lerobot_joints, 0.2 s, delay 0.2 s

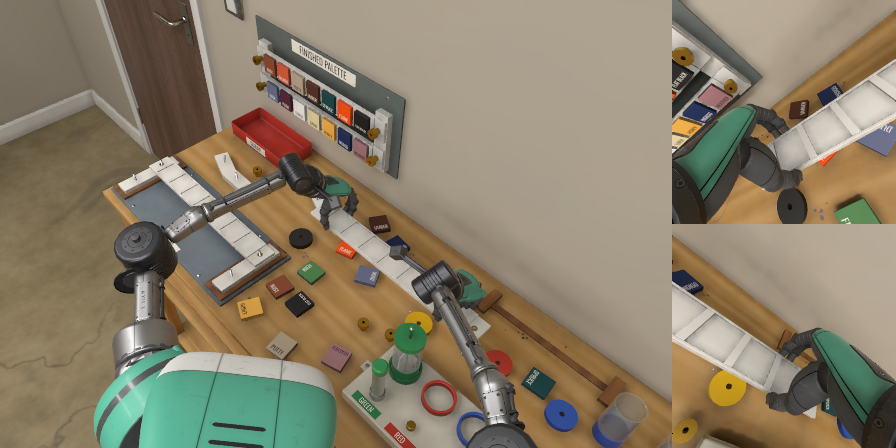R joints 128 7 -111 74 84 -64 72, 635 60 99, 0 1 -100, 100 0 0, 55, tips 16 12 125, 24 82 125, 7 82 125, -10 43 56, -22 42 51. L joints 113 68 -91 83 82 -63 18, 636 403 100, -1 0 -100, -100 0 1, 55, tips 16 -11 125, 24 -80 125, 6 -80 125, -10 -43 56, -22 -42 51. Torso joints 162. Base. Camera 31 -260 1042, 46 51 -73, 74 -68 -1
{"right_j1.pos": 128.1, "right_j2.pos": 6.7, "right_j3.pos": -111.5, "right_j4.pos": 74.4, "right_j5.pos": 83.7, "right_j6.pos": -64.3, "right_j7.pos": 71.5, "right_grip.pos": 57, "right_thumb_x.pos": 15.6, "right_thumb_y.pos": 12.0, "right_thumb_z.pos": 124.7, "right_index_x.pos": 23.7, "right_index_y.pos": 81.6, "right_index_z.pos": 125.5, "right_middle_x.pos": 6.8, "right_middle_y.pos": 81.5, "right_middle_z.pos": 125.4, "right_ring_x.pos": -10.2, "right_ring_y.pos": 42.7, "right_ring_z.pos": 55.7, "right_little_x.pos": -21.9, "right_little_y.pos": 41.8, "right_little_z.pos": 51.1, "left_j1.pos": 113.3, "left_j2.pos": 67.7, "left_j3.pos": -90.8, "left_j4.pos": 83.5, "left_j5.pos": 82.1, "left_j6.pos": -63.5, "left_j7.pos": 17.8, "left_grip.pos": 57, "left_thumb_x.pos": 15.8, "left_thumb_y.pos": -10.6, "left_thumb_z.pos": 124.5, "left_index_x.pos": 23.8, "left_index_y.pos": -80.4, "left_index_z.pos": 125.2, "left_middle_x.pos": 6.5, "left_middle_y.pos": -80.4, "left_middle_z.pos": 125.2, "left_ring_x.pos": -9.8, "left_ring_y.pos": -42.5, "left_ring_z.pos": 56.0, "left_little_x.pos": -22.1, "left_little_y.pos": -41.9, "left_little_z.pos": 50.9, "t1.pos": 162.1, "forward.pos": 0.0, "left.pos": 0.0, "turn_left.pos": 0.0}

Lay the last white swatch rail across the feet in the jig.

{"right_j1.pos": 128.1, "right_j2.pos": 6.5, "right_j3.pos": -111.5, "right_j4.pos": 74.2, "right_j5.pos": 83.7, "right_j6.pos": -64.4, "right_j7.pos": 71.5, "right_grip.pos": 41, "right_thumb_x.pos": 16.4, "right_thumb_y.pos": 35.0, "right_thumb_z.pos": 121.5, "right_index_x.pos": 22.9, "right_index_y.pos": 70.9, "right_index_z.pos": 124.6, "right_middle_x.pos": 6.4, "right_middle_y.pos": 69.5, "right_middle_z.pos": 123.2, "right_ring_x.pos": -10.2, "right_ring_y.pos": 42.6, "right_ring_z.pos": 55.8, "right_little_x.pos": -21.5, "right_little_y.pos": 41.8, "right_little_z.pos": 51.2, "left_j1.pos": 113.3, "left_j2.pos": 67.7, "left_j3.pos": -90.8, "left_j4.pos": 83.3, "left_j5.pos": 82.2, "left_j6.pos": -63.4, "left_j7.pos": 17.7, "left_grip.pos": 41, "left_thumb_x.pos": 17.0, "left_thumb_y.pos": -31.8, "left_thumb_z.pos": 122.2, "left_index_x.pos": 23.5, "left_index_y.pos": -70.5, "left_index_z.pos": 124.2, "left_middle_x.pos": 6.0, "left_middle_y.pos": -69.5, "left_middle_z.pos": 123.1, "left_ring_x.pos": -9.9, "left_ring_y.pos": -42.7, "left_ring_z.pos": 55.9, "left_little_x.pos": -21.8, "left_little_y.pos": -41.9, "left_little_z.pos": 50.8, "t1.pos": 162.2, "forward.pos": -8.9, "left.pos": 61.1, "turn_left.pos": 0.0}
